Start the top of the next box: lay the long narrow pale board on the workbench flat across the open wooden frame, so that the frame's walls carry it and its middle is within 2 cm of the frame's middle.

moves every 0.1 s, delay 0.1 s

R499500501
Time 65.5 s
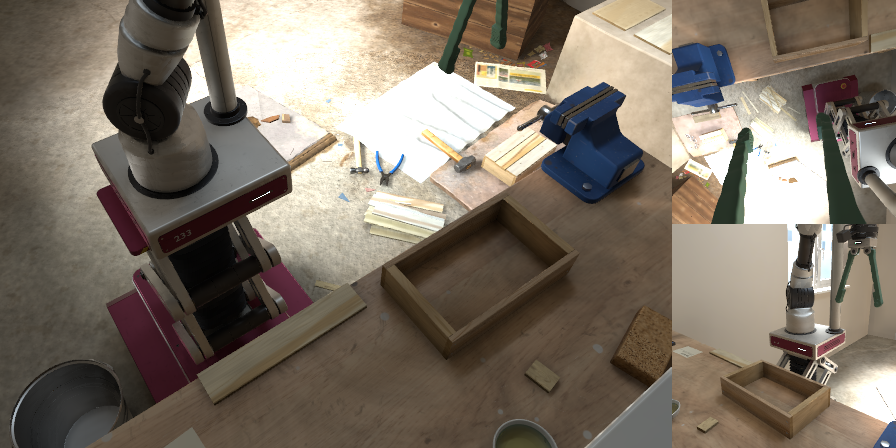C552 R552628433500600500419500442096e465550433

R495501497500498500500
R489504490500494500500
R480508479500489500500
R473511470500485500500
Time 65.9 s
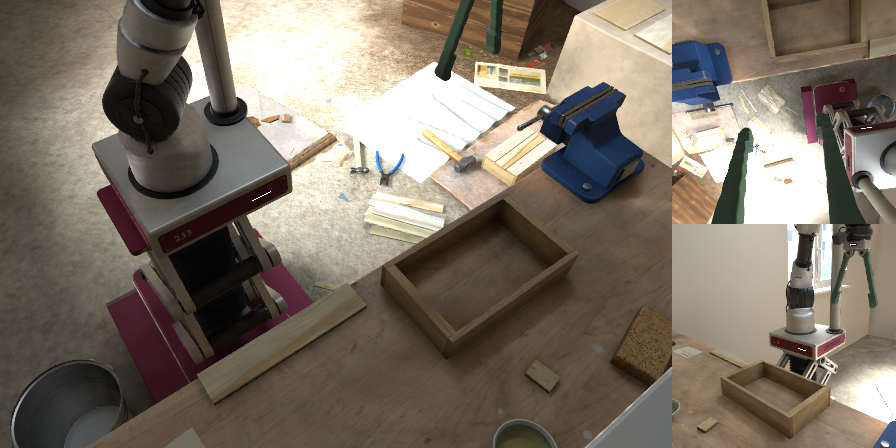C552 R548630428500600500424500435096e461548431

R469513464500483500500
R467513463499482500500
R466514462499481500500
R466515462499481500500
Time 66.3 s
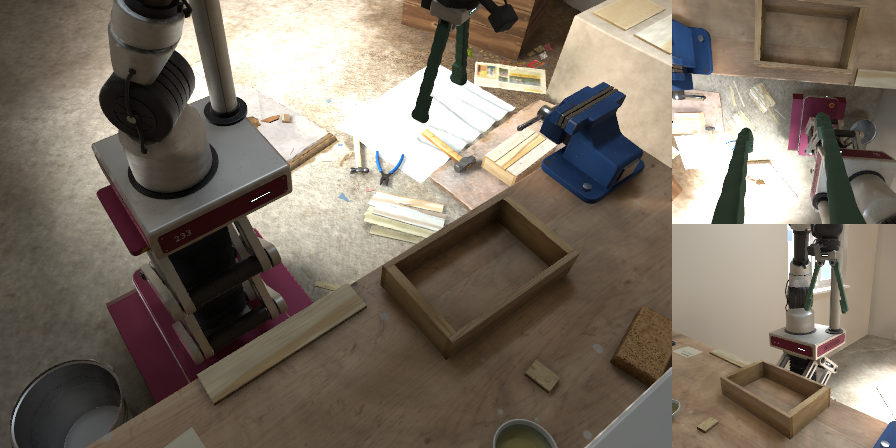C552 R534636411500600500445500417096e450544427

R467514462500481500500
R466514462500481500500
R467514462499481500500
R467514462499481501500
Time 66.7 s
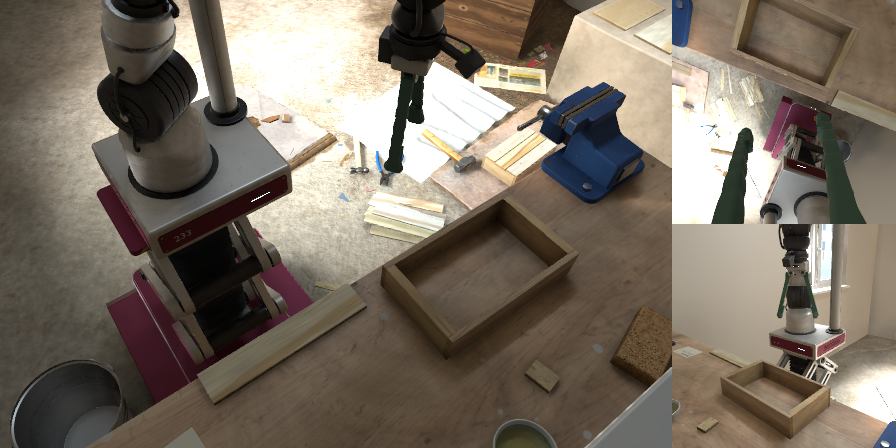C552 R521643394501600501470501405096e443542424

R466514461499480501500
R467514462499481500500
R466515463499481500500
R467515463499481501500
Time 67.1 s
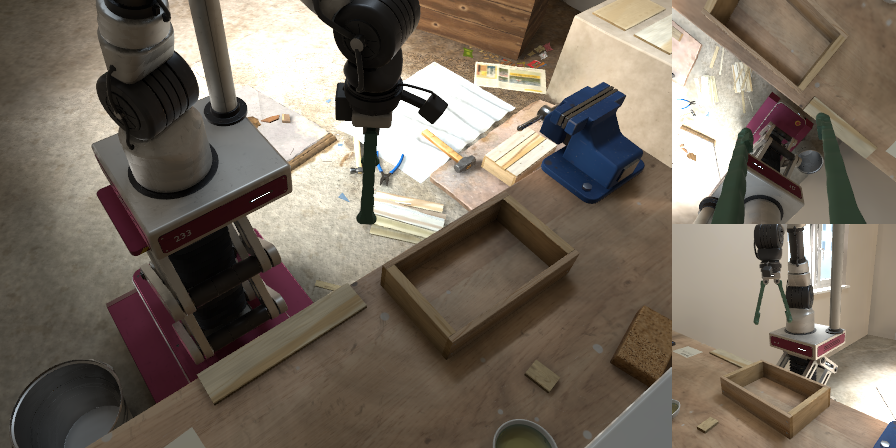C552 R508649379500600501495501400096e439542421

R467518462499481501500
R468520463499481500500
R468522465499481500500
R469523465499481500500
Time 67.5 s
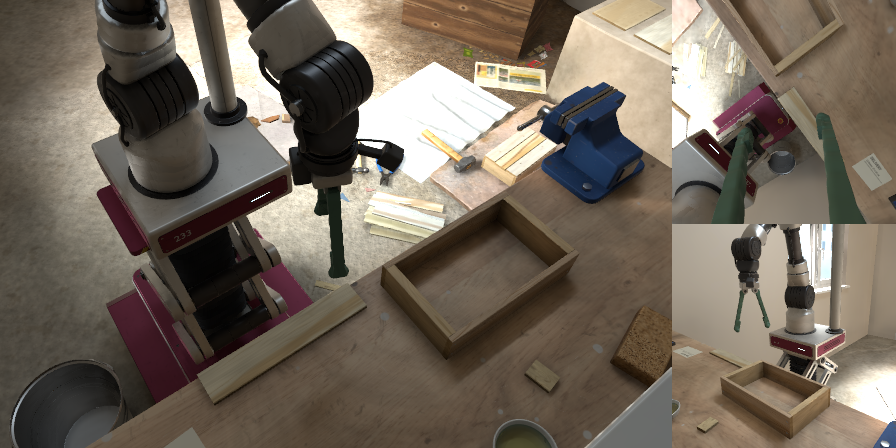C552 R493658360500600501527501404096e439543414

R470526467499481500500
R472528469499481500500
R477525475499484501500
R483521482499488501500
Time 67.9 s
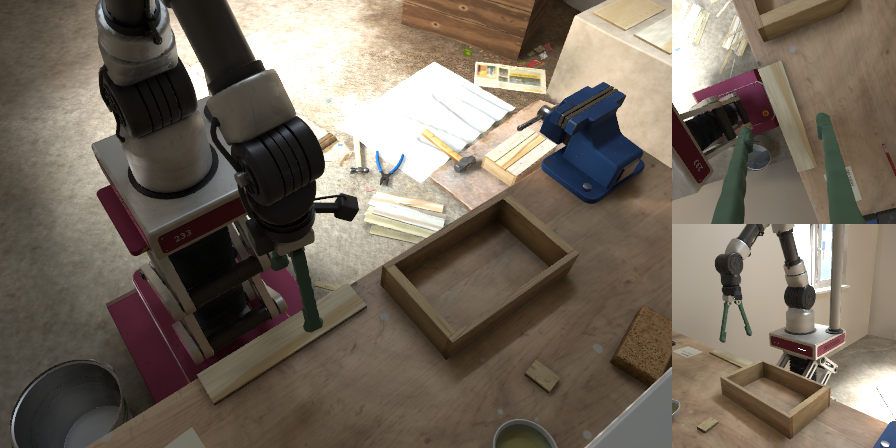C552 R483669348500600501549501413096e440545405

R490514489499492500500
R494507495499495500500
R496503498
hold
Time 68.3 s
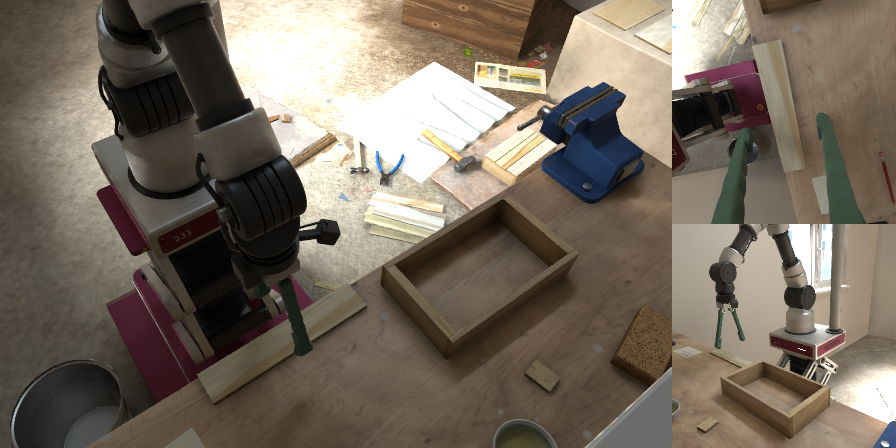C552 R479675343500600501558501419096e441548399

hold
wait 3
R499498502
hold
hold
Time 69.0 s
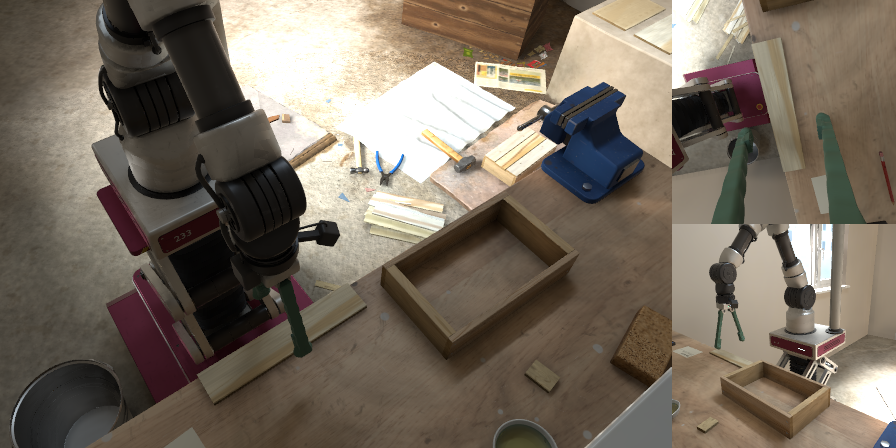C552 R479675343500600500558500419096e441548399

hold
R499507502
R498516503
R498525503
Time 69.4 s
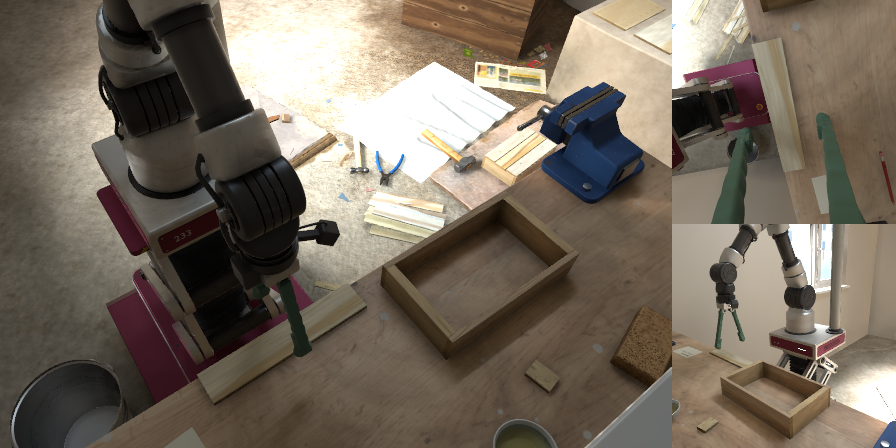C552 R479676343500600500558500419096e442548398

R498528502e521518473
R498524502
R499517502
R499510501
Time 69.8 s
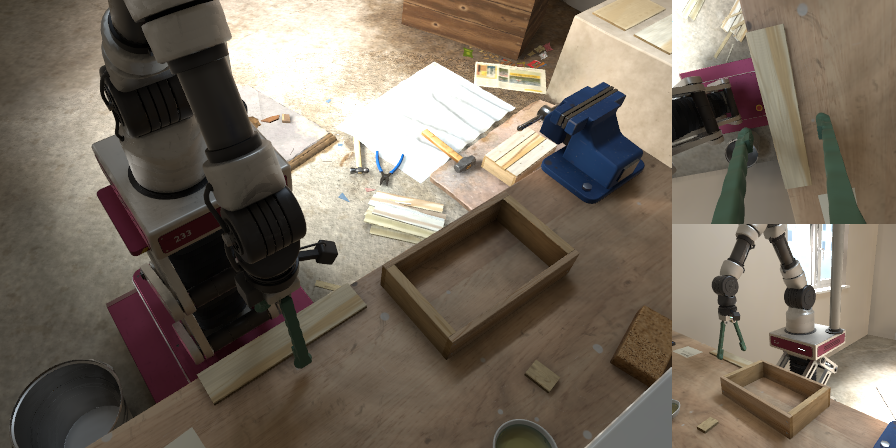C552 R478688344500600501559501419096e447552391

R499505501
hold
hold
hold
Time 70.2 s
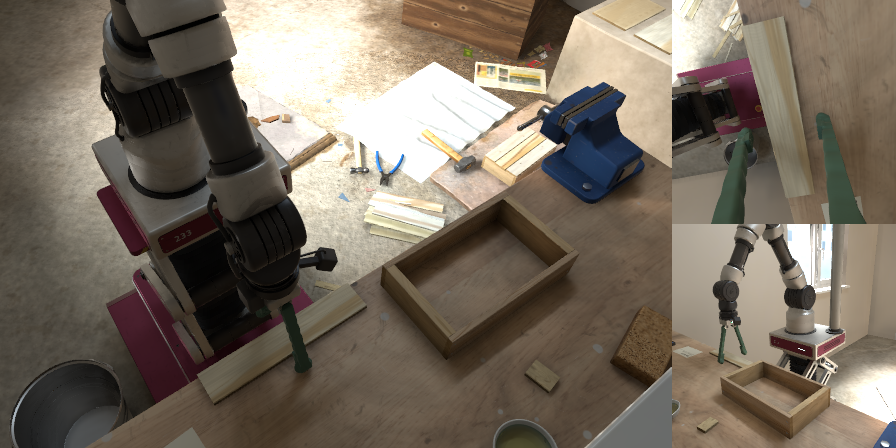C552 R478690344500600500558501419096e447553390

R499499501499500500460
R499499501499500500460
R499499501500500500460
R499499501500500500460
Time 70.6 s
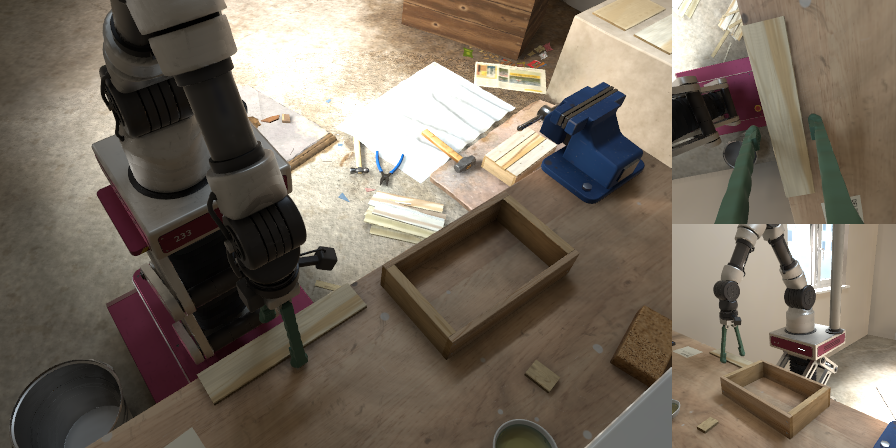C552 R478690344500600500558500419061e448553391

R500499501500500499460
R500499501500500499490
R499494501500500500490
R499485501500500500490
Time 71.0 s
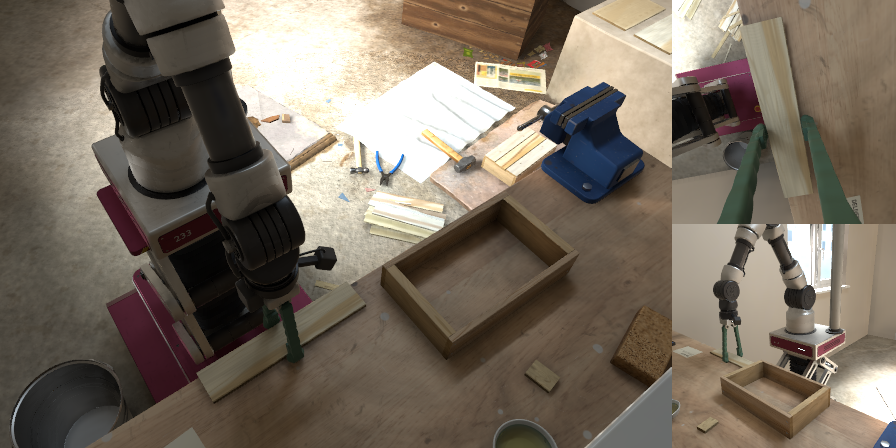C552 R478689344500600500558500419052e447553391

R499471502500501500500
R499458501500504500500
R504454502500508500500
R510459505501514500500
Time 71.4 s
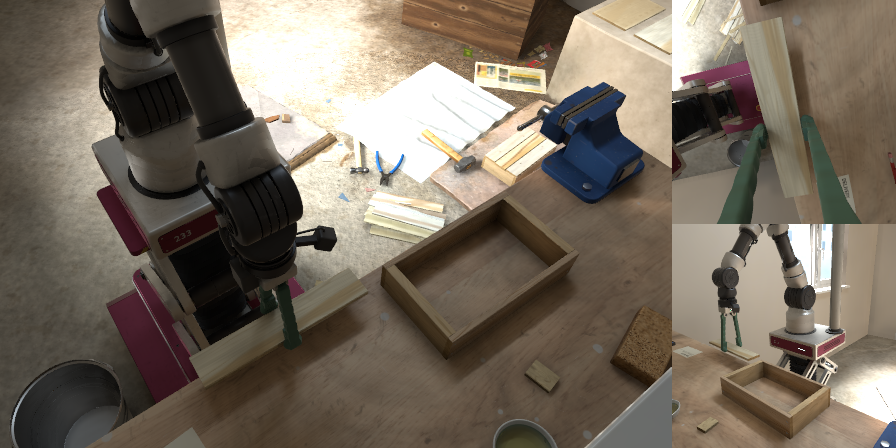C552 R478676344500600499555499416052e443549398

R518469508501518500500
R526480511500518500500
R532489513500519500500
R535495514500519500500
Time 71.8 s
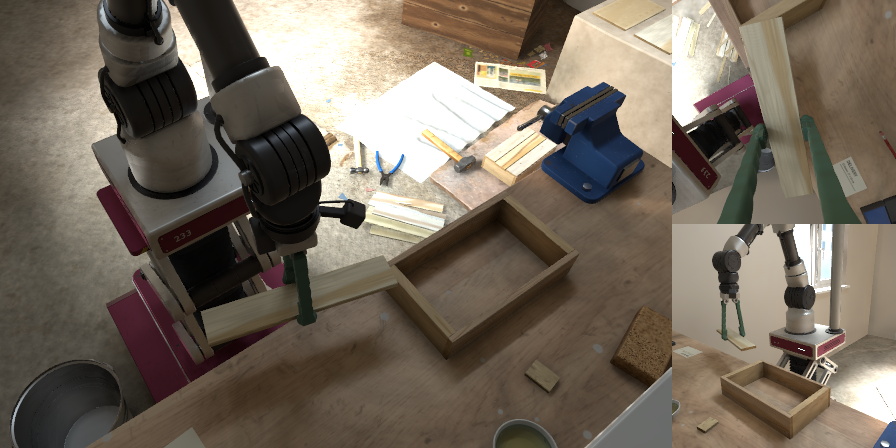C552 R488665347500600499532499405052e441545406

R535499514501519500500
R535499514500519499500
R535499514500518499500
R534499514500518499500
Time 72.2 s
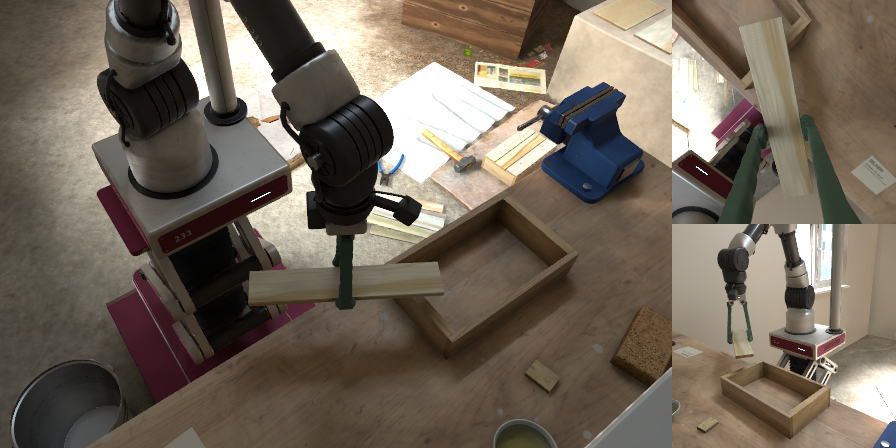C552 R503664353500600500504500400052e449547407

R534499514500519499500
R535499515500519499500
R534499514500519499500
R534499514500519499500
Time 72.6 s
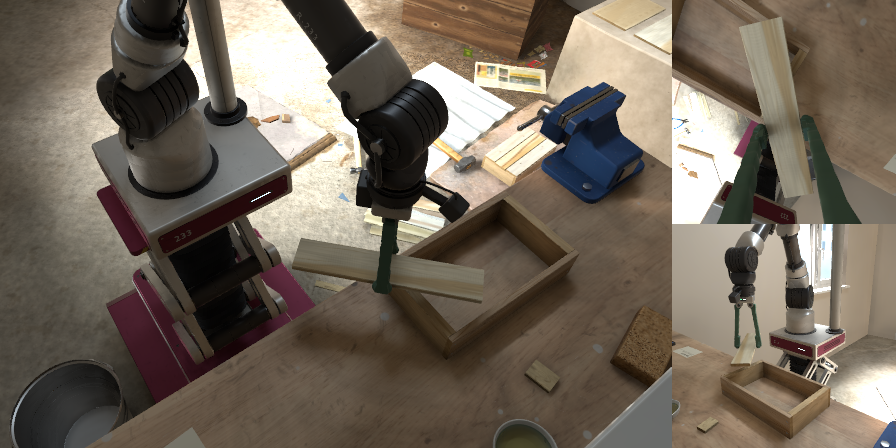C552 R518664359500600500476500403052e457550408

R535499514500519500500
R535499515500519500500
R534500514500518499500
R534499514500518499500
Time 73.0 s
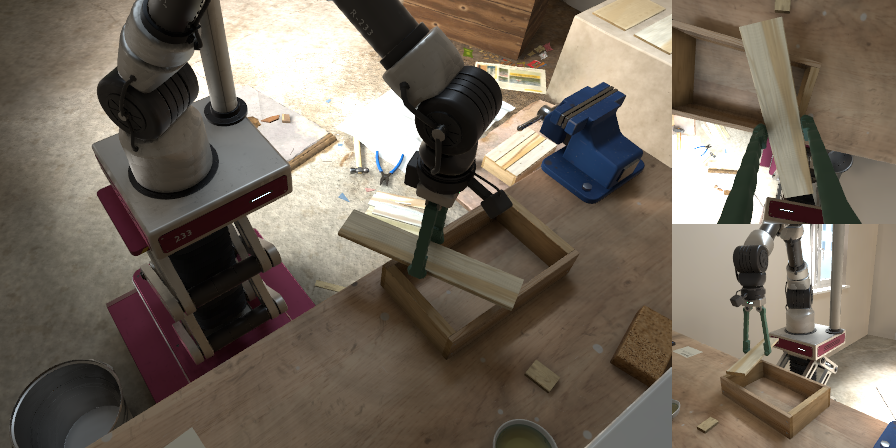C552 R535664365500600500446500416052e469555410

R535501514500519499500e537524499
R535503515500519499500
R531505514499517499500
R524507510499514500500
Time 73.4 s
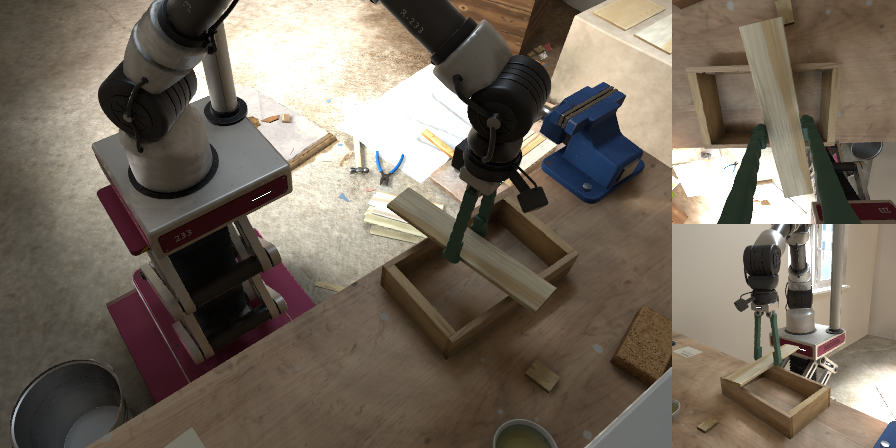C552 R548665370500600500427500431052e477560413

R518507508500511500500
R510506506500507499500
R504502503
hold
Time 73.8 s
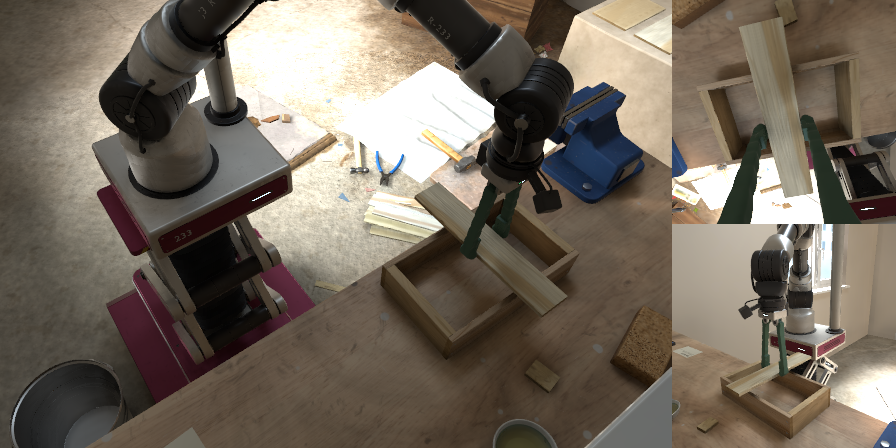C552 R555668373500600500418500442052e484564415

R499499501500500500500
hold
hold
R499499502
hold
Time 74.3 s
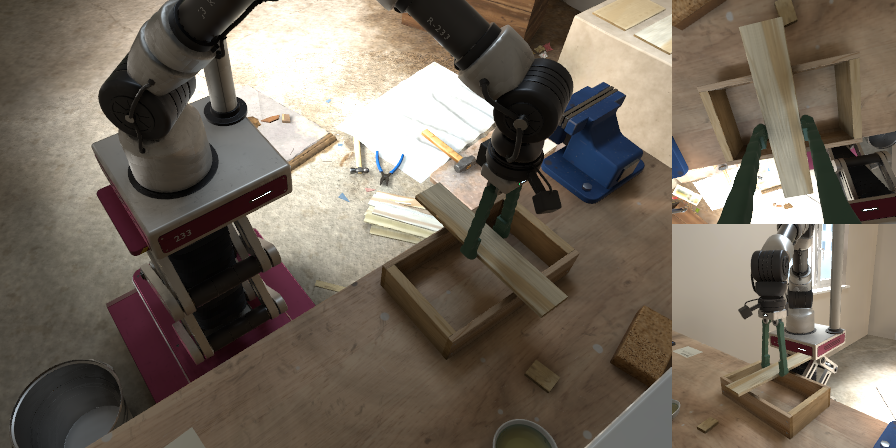C552 R555668373500600500418500443052e484565415

hold
R499499502
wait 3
R498507500
R498514499
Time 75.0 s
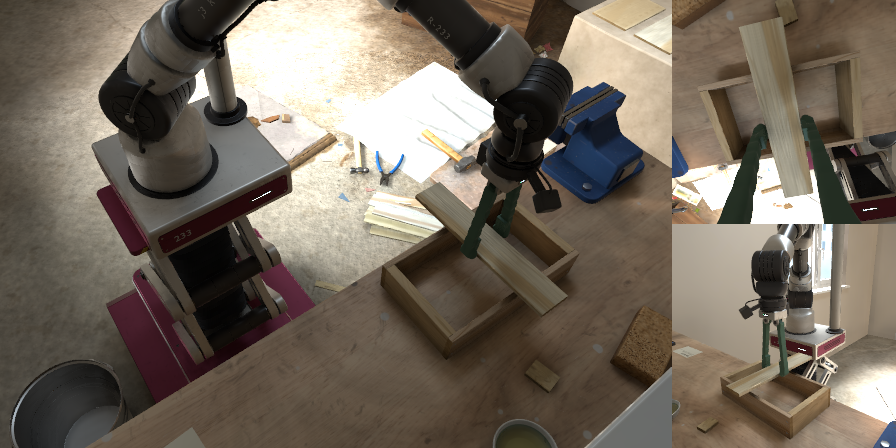C552 R555670373500600500418500442052e485565415

R498514499
R498510500
R499507501
R499505501
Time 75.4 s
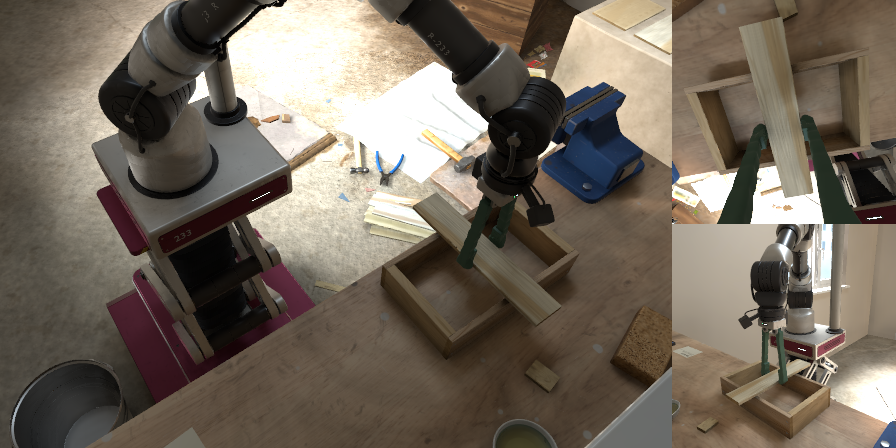C552 R555675372500600500418500442052e486566414

hold
hold
hold
R499500501500500500540
R499500501500500500540
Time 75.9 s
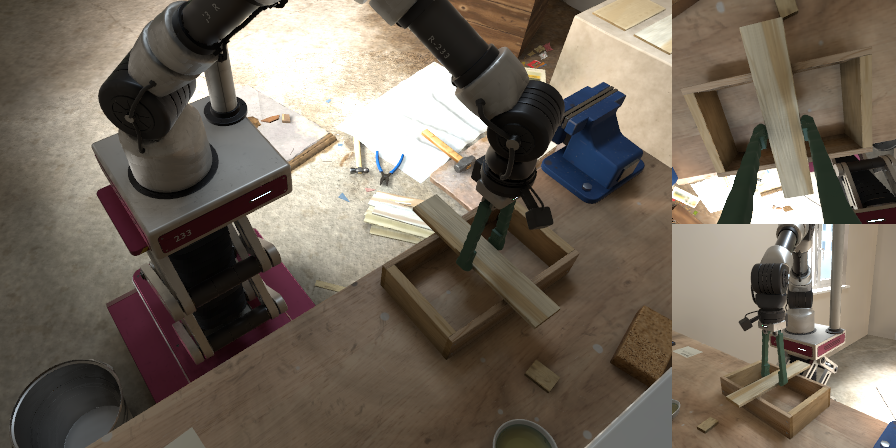C552 R555676372500600500418500442052e487567414

R499500502500500500540
R499499502500500500520
hold
hold
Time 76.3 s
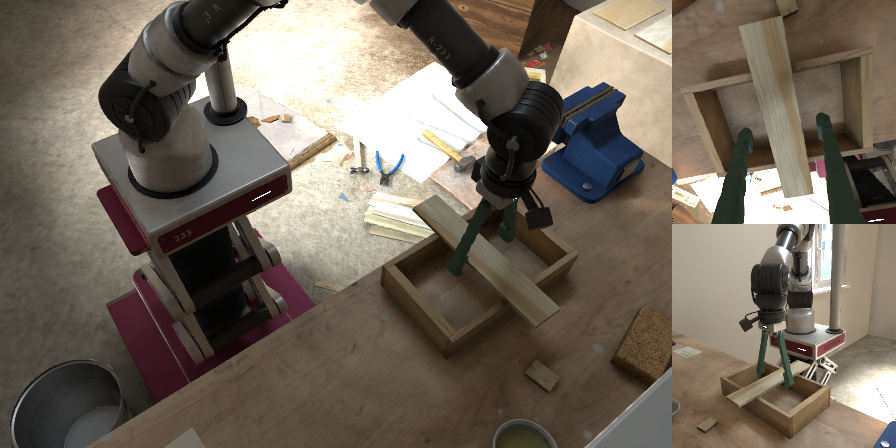C552 R555676373500600500418500442096e487567414

R499493501
R499483501
R499471501
R500460502
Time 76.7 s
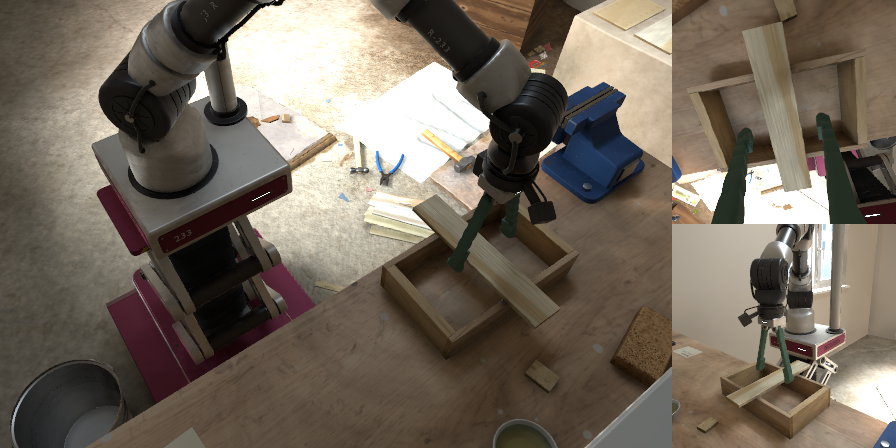C552 R555671372500600500418500442096e486566414

R499458502
R499466502
R499478501
R499486501
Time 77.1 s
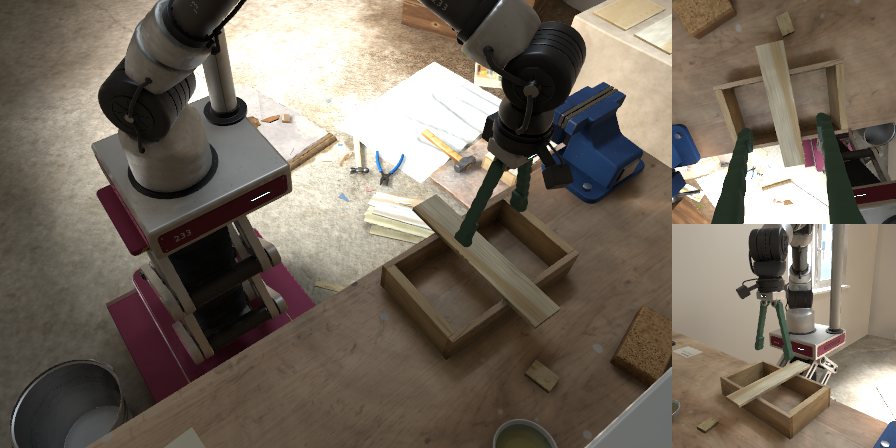C552 R555656373500600500418500442096e481562416

R499493501
hold
hold
hold
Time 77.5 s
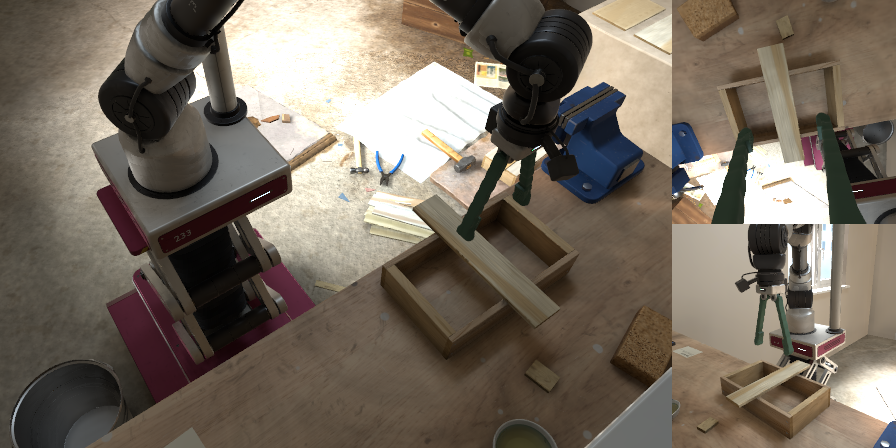C552 R555653372500600500418500442096e480561416

hold
hold
hold
hold
